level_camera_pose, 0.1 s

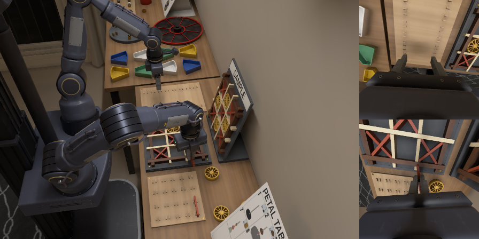R 9 1007 791, 0 100 0, 94 0 35, 5. L -127 961 1172, 0 100 0, 18 0 -98, 64. Base. Camera 1073, -2 72 70, 100 3 0
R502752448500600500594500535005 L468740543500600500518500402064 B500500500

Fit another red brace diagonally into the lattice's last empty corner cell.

R502751461499600500587501549000
